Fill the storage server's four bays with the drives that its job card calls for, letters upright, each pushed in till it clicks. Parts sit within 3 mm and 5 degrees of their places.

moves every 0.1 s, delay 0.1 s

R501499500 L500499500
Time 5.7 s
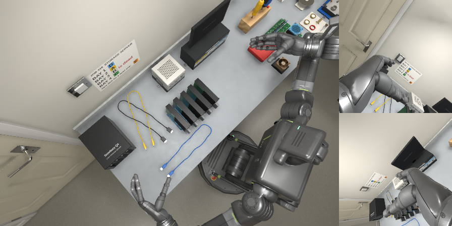C577 R585663348408517466475539588096t515488623i521606624m504606625r487607622l472604602e667705380 L486684234507515599598518490096t515512623i521394624m504394625r487393622l472396602e530754162

R501497499 L501497500
R502491499e497494501 L502491499e503491496
R503484499500500501500e497488500 L503483498500500501500e506482494
R503477499e498482499 L503476498e508475494
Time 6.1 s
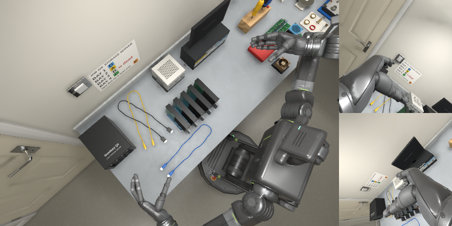C577 R585661348408517466474539588096t515488623i521606624m504606625r487607622l472604602e666704380 L486681234507515599598518490096t515512623i521394624m504394625r487393622l472396602e530752161

R503474498e496478499 L502473499e507471495
R501469499e492473499 L501469500e505467495
R500472500e496475498 L500472500e505470496
R499476501e500478498 L499476500e505474498
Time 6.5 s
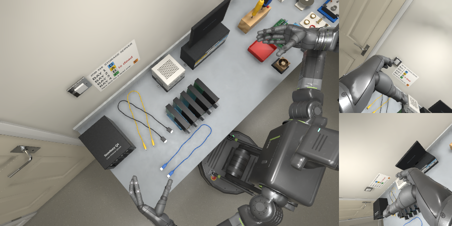C577 R586650347408516466474539588096t515488623i521606624m504606625r487607622l472604602e664695380 L487670234507515599598519490096t515512623i521394624m504394625r487393622l472396602e533740159

R499477501e501478498 L499477500e505475498
R499478500e502479498 L500478501e505476498
R500478500e502479498 L500479501e505477498
R500478500e501479498 L499479501e504477499
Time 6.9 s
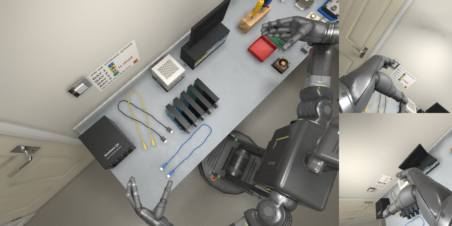C577 R586641347408517466474539588096t515488623i521606624m504606625r487607622l472604602e664686379 L487661234507515599598518490096t515512623i521394624m504394625r487393622l472396602e534730158

R499478501e500480499 L499478500e504477499
R499478501e500479499 L499478500e504476499
R499477501e499478499 L499477501e504475499
R499476501e499477499 L499477501e503474498
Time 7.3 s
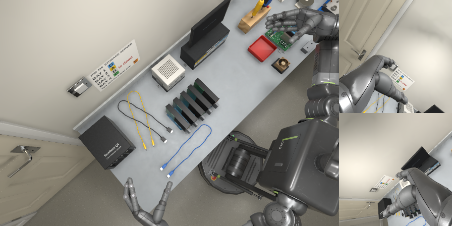C577 R586632348408517466474539588096t515488623i521606624m504606625r487607622l472604602e665678379 L487652234507515599598518490096t515512623i521394624m504394625r487393622l472396602e536720158

R498479501e498479499 L499479501500500499500e503476498
R499482501500500499500e500482499 L499482500e504479498
R499487501e503485499 L499487501e505483498
R499493501e501492500 L499493501
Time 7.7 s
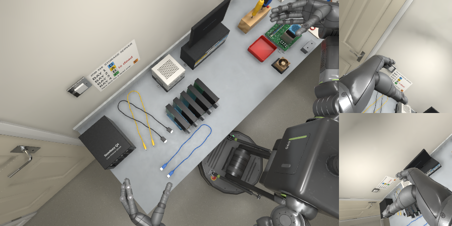C577 R585624348408517466474539588096t515488623i521606624m504606625r487607622l472604602e664670378 L486644234508515599598518490096t515512623i521394624m504394625r487393622l472396602e537711157

hold
L500499500
hold
hold
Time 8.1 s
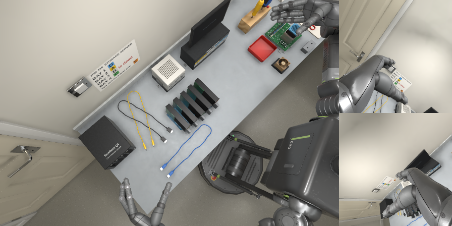C577 R585623348408517466475539588096t515488623i521606624m504606625r487607622l472604602e665668378 L486644234508515599598518490096t515512623i521394624m504394625r487393622l472396602e539708157

hold
B500501499
B500505497
B500512493
B500520489
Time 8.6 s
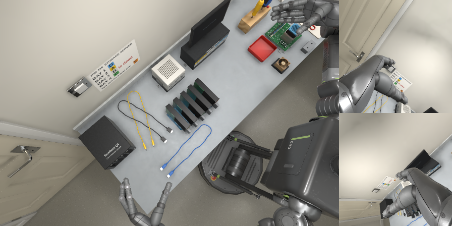C577 R585623348408517466475539588096t515488623i521606624m504606625r487607622l472604602e664668377 L486644235508515599598518490096t515512623i521394624m504394625r487393622l472396602e538708156

B500528484
B501535481
B501541477
B501546474
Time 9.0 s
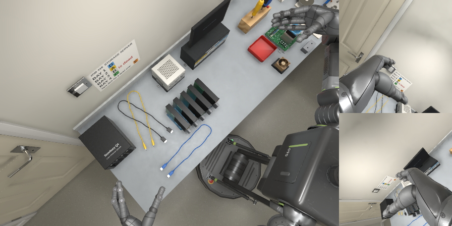C577 R585623340406517470479539589096t515488623i521606624m504606625r487607622l472604602e664668367 L480644231512515598597518485096t515512623i521394624m504394625r487393622l472396602e529708151

B501551471
B502556468
B502559466
B502562464
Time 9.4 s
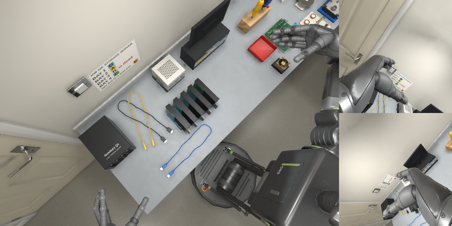C577 R582623326404517478486539591096t515488623i521606624m504606625r487607622l472604602e664668345 L469643226520515597596518477096t515512623i521394624m504394625r487393622l472396602e510708142

B502565462
B502566462
B502567462
B502567462
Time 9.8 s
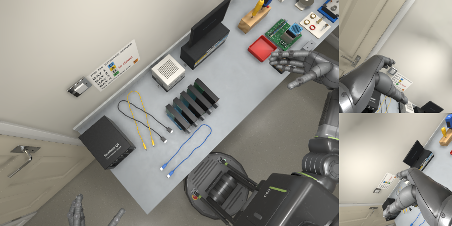C577 R576623307402517489496539592096t515488623i521606624m504606625r487607622l472604602e660668318 L452644220531515594593518467096t515512623i521394624m504394625r487393622l472396602e485708132

B502566462
B502563464
B502560466
B502556468
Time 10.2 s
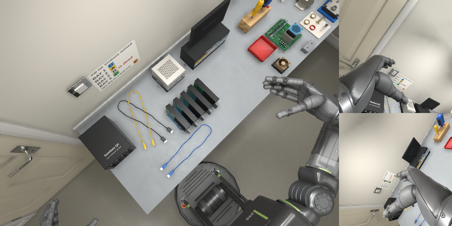C577 R568623289402517500507539592096t515488623i521606624m504606625r487607622l472604602e653668290 L436644216541515590588518457096t515512623i521394624m504394625r487393622l472396602e458708125

B501552470
B501548472
B501541476
B501536480
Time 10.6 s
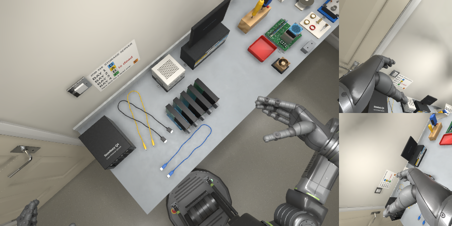C577 R560623275402518508515539591096t515488623i521606624m504606625r487607622l472604602e645668269 L422644215549514586584518449096t515512623i521394624m504394625r487393622l472396602e436708122

B500529484
B500522488
B500514492
B500507496
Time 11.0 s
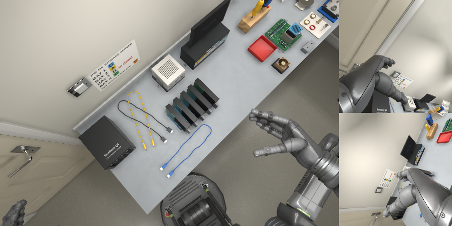C577 R555623267402518513519539590096t515488623i521606624m504606625r487607622l472604602e640668257 L414644214553514583582517445096t515512623i521394624m504394625r487393622l472396602e424708121

hold
hold
hold
hold
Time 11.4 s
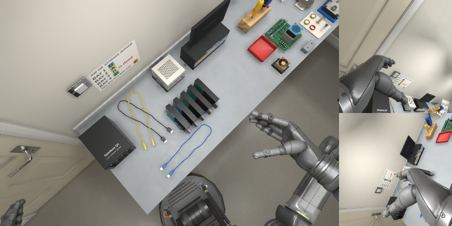C577 R555623267403517514520539590096t515488623i521606624m504606625r487607622l472604602e639668255 L413644215554515583581518444096t515512623i521394624m504394625r487393622l472396602e422708121

hold
hold
hold
hold
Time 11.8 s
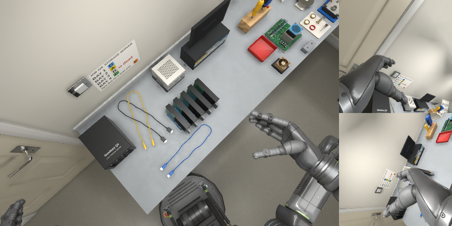C577 R555623267403517514520539590096t515488623i521606624m504606625r487607622l472604602e639668256 L413644214554515583581518444096t515512623i521394624m504394625r487393622l472396602e422708121

hold
hold
Ri501500500r500487501l500497502
Ri502500500m501500500r500460494l502476507
Ri502500500m502500500r502440468l506444494
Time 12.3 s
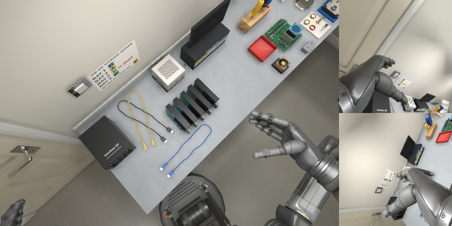C577 R555623267403517514520539590096t515488623i522605624m504606625r487598622l472602604e639668256 L413644214554515583581518444096t515512623i521394624m504394625r487393622l472396602e422708121

Rm502500500r503450451l507440465
Rr503477455l504464454
Rl501492468
Rl500501486
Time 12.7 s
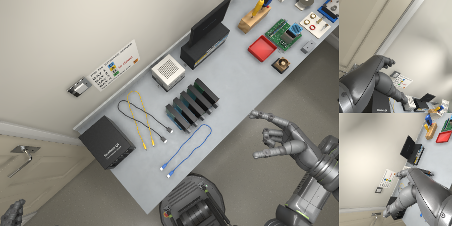C577 R555623267403517514520539590096t515488623i523606624m506606625r490540572l478538568e639668256 L413644214554515583581518444096t515512623i521394624m504394625r487393622l472396602e422708121

Rr500500497l501501494
Rr500500498 Lt509495502i500496498m500499500
Lt540471500i501488494m500489498r500496499l500499499
Lt558440485i504472483m500473493r498485494l497496497
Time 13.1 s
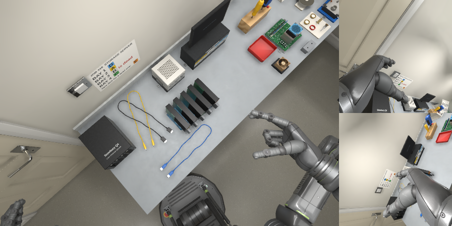C577 R555623267403517514520539590096t515488623i523606624m506606625r490540566l479539560e639668256 L413644214554515583581518444096t521509624i521394624m504393625r487393622l472396602e422708121

Lt547417465i505465474m500466486r497477489l493488491
Lt505414453i505472476m500472485r496474484l490482485
Lt481441465i502487487m501484489l491485485
Lt483474484i501495494m501491492l494490489
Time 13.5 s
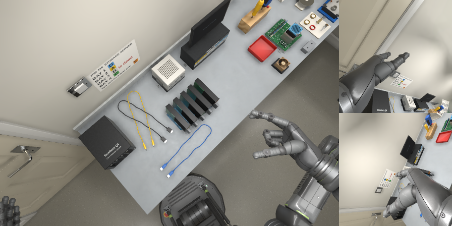C577 R555623267403517514520539590096t515488623i523606624m506606625r490540566l479539559e639668256 L413644214554515583581518444041t575413584i526360602m504355611r484366608l464383592e422708121

Lt490492496i500502501m500497497l498497496
Lt498499501i499520510m500512507r500505503l499499498
Lt501502502i498543510m500538514r502524511l502513509
Lt501503503i497548502m500553506r503545508l505533513
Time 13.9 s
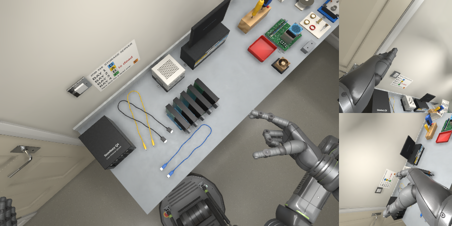C577 R555623267403517514520539590096t515488623i523606624m506606625r490540566l479539559e639668256 L413644214554515583581518444017t560399576i525374611m504359612r483365607l461379587e422708121

Lt502503502i498534493m500546496r503547498l506542505
Lt503504502m500525494r502534491l505536497
Lt504503501i500506497m500510497
Lt503502501i500503498m500505498r500505497
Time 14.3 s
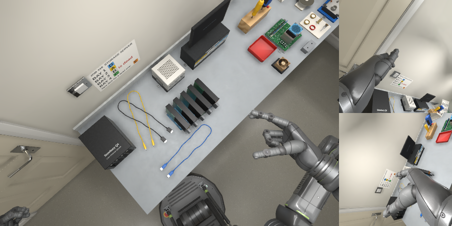C577 R555623267403517514520539590096t515488623i523606624m506606625r490540566l479539559e639668256 L413644214554515583581518444000t563403579i523417607m505413613r487419607l468426594e422708121

Rt500501500i500497501m500499500 Li500502498l501504497
R497500497498497501500t500506501i500490501m500493500 L501505503499500503500m500501499
R493500492496493502500t500512501i500486501m500488500 L502512506497499507500
R486501485494488503500t500514501i501488500m500488500 L503524512494498513500
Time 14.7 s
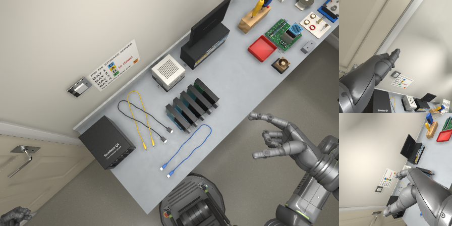C577 R554623266402517511517541590094t515491624i523598626m506602625r490540566l479539559e639668256 L413645215553517583581519444000t565404580i523420605m505416611r487422606l469431591e422708121

R481502479491483503500t500511500i501489500m500488500 L504533517491497519500
R476503474489478504500t500509500i500489500m500488500 L506542521489496524500
R473502472488475505500t500511500i500489500m500488500 L507547523488495527500
R474499471487474507500t500513500i500489500m500488500 L508550525488495529500
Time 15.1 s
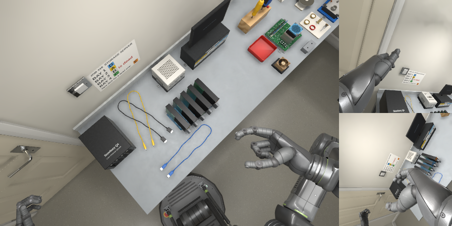C577 R546624256402512485493552585063t515506624i524583626m506586625r490540566l479539559e636670258 L415660222542540582576534445000t565404580i523420605m505416611r487422606l468431591e423710119

R477495471485474508500t500511500i500494500m500488500 L508551525488496529500
R482491473483475509500t500510500i500494500m500495500 L508551525488496528500
R485487474482477511500t500502500m500495500 L509552525487495528500
R489483478480479512500t500503500 L509551526488495528500
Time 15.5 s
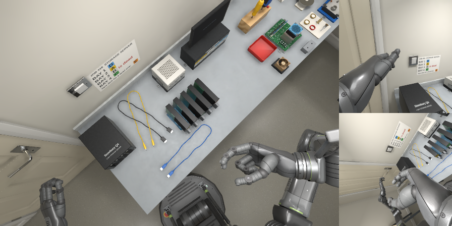C577 R537621243413494451460566564039t515520624i524573626m506574625r490540566l479539559e628674263 L417682232515565574562552442000t565404580i523420605m505416611r487422606l468431591e424713119

R491480482479480513500t500505499i500496499m500496499 L509551526488495529500
R494476488477482513500t499500500i500499500m500499500 L508548523488496527500
R495474494475485513500t500501500 L507542520490496523500
R497472501474487514500 L505532515492497518500
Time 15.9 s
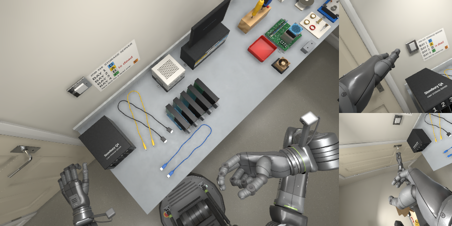C577 R534612236432462437435570529033t515522624i524570625m506571625r490540566l479539559e619681266 L419703241484576562544562435000t565404580i523420605m505416611r487422606l468431591e428720126

R498472507473489514500 L504522510495498513500
R499473515472491513500 L502511505497499507500
R499475522471493512500 L501505502
R498479530469495511500
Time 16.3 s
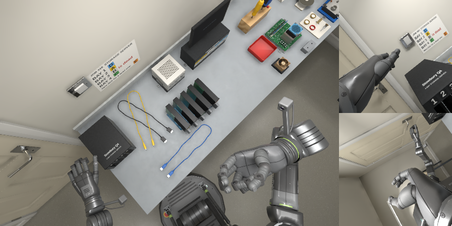C577 R534600241450429450421561493034t515522624i524571626m506571625r490540566l479539559e611688268 L420711245470577557535564432000t565404580i523420605m505416611r487422606l468431591e431724131

R497482536468497510500
R496488542468499509500
R495493545468501507500
R494500548468502505500
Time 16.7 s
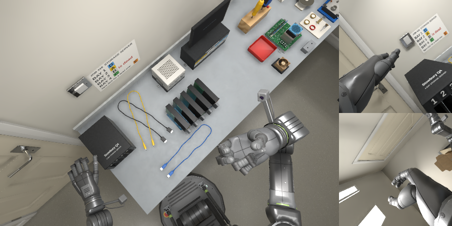C577 R533593258463409484415540467034t515523624i524571626m506571625r490540566l479539559e608694268 L420711245471577557535564432000t565404580i523420605m505416611r487422606l468431591e431725131

R493506550469503503500
R491513551469503501500
R490517548471504499500
R491519542474504498500
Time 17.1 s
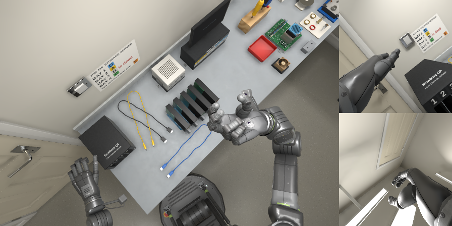C577 R530596280466409526412521457034t515523624i524571626m506571625r490540566l479539559e615694266 L420711245471577557536564432000t565404580i523420605m505416611r487422606l468431591e431725131

R493519533479503498500
R494518527482502497500
R494519524483502497500
R494522523483502496500
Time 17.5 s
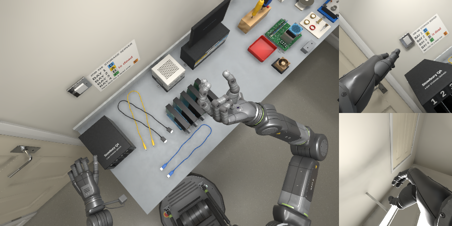C577 R527604295465422552411511456034t515523624i524571626m506571625r490540566l479539559e627682263 L420711245471577557535564432000t565404580i523420605m505416611r487422606l468431591e431725131

R494527523483502495500
R492532525481502494500
R490538526479503493500
R489544526477502491500
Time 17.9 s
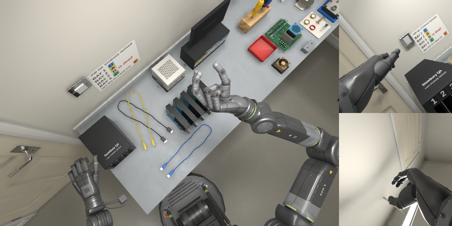C577 R524616305463439570410505457034t515523624i524571626m506571625r490540566l479539559e634669259 L420711245471577557535564432000t565404580i523420605m505416611r487422606l468431591e431725131

R489549526476502490500
R490551522476501490500
R490552517476501489500
R491553510476500488500
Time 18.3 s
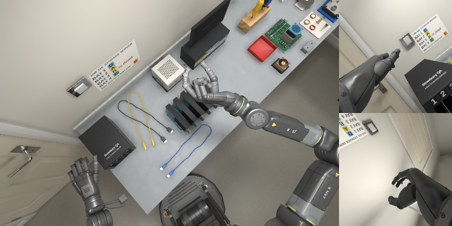C577 R520637316459470586409503458034t515523624i524571626m506571625r490540566l479539559e634659257 L420711245471577557535564432000t565404580i523420605m505416611r487422606l468431591e431725131

R493553504477499487500
R494554500477498487500
R495555498477498487500
R496555496478498487500
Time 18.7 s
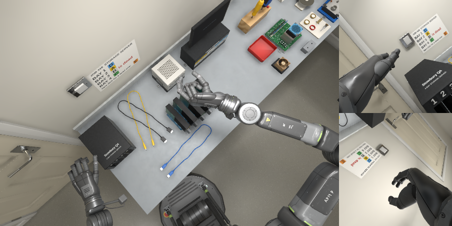C577 R517660318455505589411505455034t515523624i524571626m506571625r490540566l479539559e631648255 L420711245471577557535564432000t565404580i523420605m505416611r487422606l468431591e431725131

R497555492478497487500
R498548489479496488500e481481499
R500537486483495490500e487491501
R502528486487496492500e493498502
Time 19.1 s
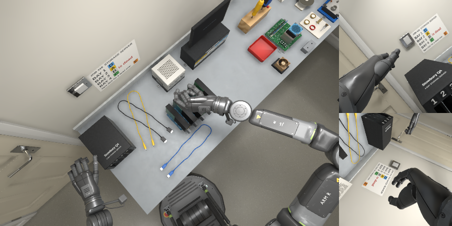C577 R515682315454538581414505449034t515523624i524571626m506571625r490540566l479539559e624638254 L420711245471577557536564432000t565404580i523420605m505416611r487422606l468431591e431725131

R503525487488496493500e495501503
R502528484486495492500e494502504
R502535477483493490500e493507507
R502542473481492488500e492514511
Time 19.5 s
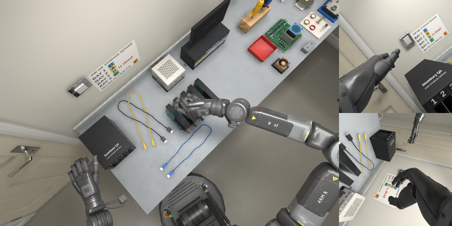C577 R516694309455556569418504443034t515523624i524571626m506571625r490540566l479539559e621638255 L420711245471577557535564432000t565404580i523420605m505416611r487422606l468431591e431725131

R503545475481493489500e494523514
R502545481484495491500e494528515
R500544488489496494500e494531515
R499541494493497496500e493532514
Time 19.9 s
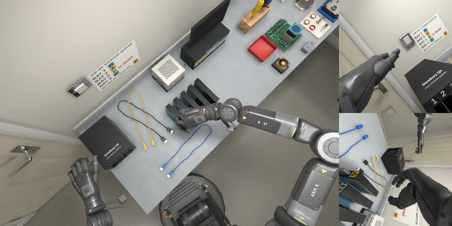C577 R517713299459577549424501435034t515523624i524571626m506571625r490540566l479539559e619646260 L420711245471577557536564432000t565404580i523420605m505416611r487422606l468431591e431725131

R498538499e495533512
R498533501e497530509
R498524501
R499515501
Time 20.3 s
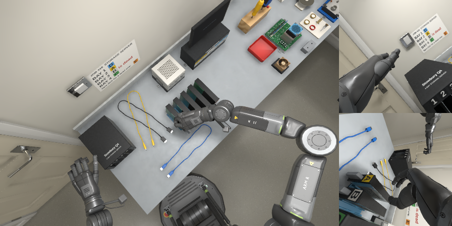C577 R516728299460580545425500433034t515523624i524571626m506571625r490540566l479539559e617659265 L420711245471577557536564432000t565404580i523420605m505416611r487422606l468431591e431725131

hold
hold
hold
hold
R500499499
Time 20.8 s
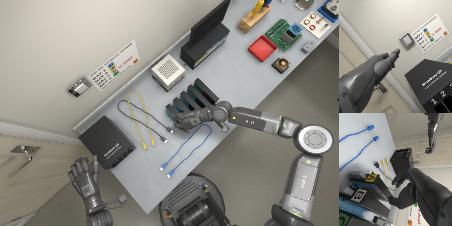C577 R516731299460580545425500433034t515523624i524571626m506571625r490540566l479539559e616662266 L420711245471577557536564432000t565404580i523420605m505416611r487422606l468431591e431724131

hold
R500499498 L501498498
R500498498 L501497498
hold
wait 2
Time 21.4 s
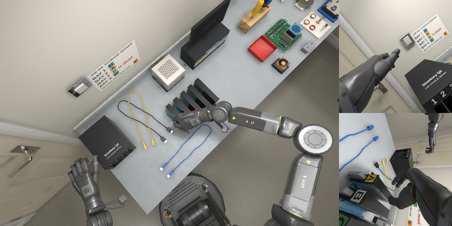C577 R515731299460580545425500433034t515523624i524571626m506571625r490540566l479539559e616661266 L420711245471577557536564432000t565404580i523420605m505416611r487422606l468431591e431724131

R499506501
R497513503
R495517504500499500500
R495516504
R496514501
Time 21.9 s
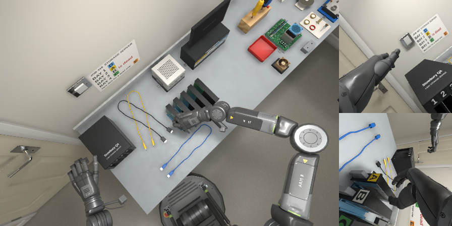C577 R514735300460580545426500433034t515523624i524571626m506571625r490540566l479539559e614664267 L420711245471577557536564432000t565404580i523420605m505416611r487422606l468431591e431724131

R497511499
R498509498
R498509498
R499508499
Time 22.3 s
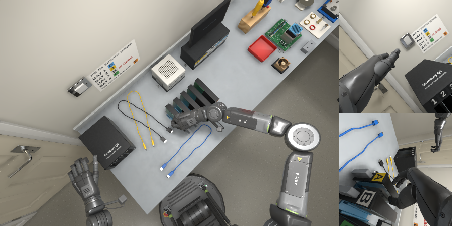C577 R513741301459580544426500433034t515523624i524571626m506571625r490540566l479539559e612668268 L420711245471577557536564432000t565404580i523420605m505416611r487422606l468431591e431724131

R499508500
hold
hold
R501500499
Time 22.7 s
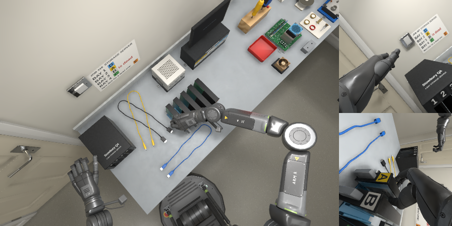C577 R512744301459580544426500433034t515522624i524571626m506571625r490540566l479539559e611670269 L420711245471577557536564432000t565404580i523420605m505416611r487422606l468431591e431724131

hold
hold
Rt501500500i500494500m500495500
R500499500
R500499501i500494500m500495500
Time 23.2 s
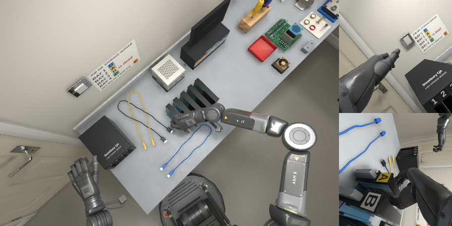C577 R512744301459580545426500433033t514522624i524570626m506570625r490540566l479539559e611670269 L420711245471577557536564432000t565404580i523420605m505416611r487422606l468431591e431724131

Ri500494500m500495500
Ri500494500m500495500
Ri500494500m500495500
Ri500498500m500495500
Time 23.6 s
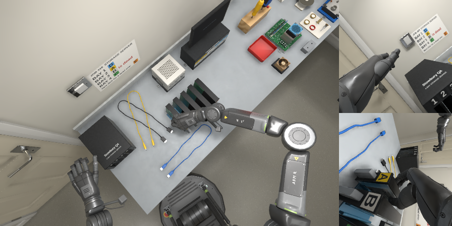C577 R512744301460580545426500433026t515522624i524562626m506563625r490540566l479539559e611670269 L420711245471577557536564432000t565404580i523420605m505416611r487422606l468431591e431724131

Rm500495500
Rt501507499i499495498m500498498
Rt501518496i498490496m500494496r500500497l500500498
Rt502527492i497486495m500489494
